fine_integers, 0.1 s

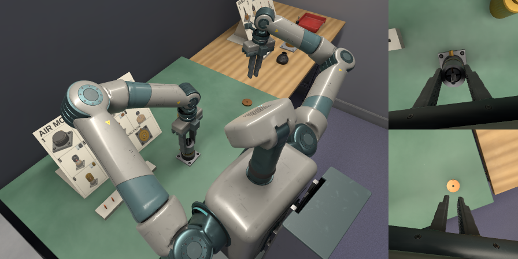R 443 -519 1036, 0 0 -100, -37 -93 0, 19. L 407 -80 935, 0 0 -100, 17 -99 0, 49. Camera -106 389 1802, 48 -47 -74, -69 -72 1
44344,-51920,103610,-30811,5890,23,1895,40679,-7981,93487,-31275,-2627,39,4905

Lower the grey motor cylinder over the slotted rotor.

44315,-51900,103620,-30813,5891,21,1895,40595,-8006,92999,-31288,-2621,34,3894
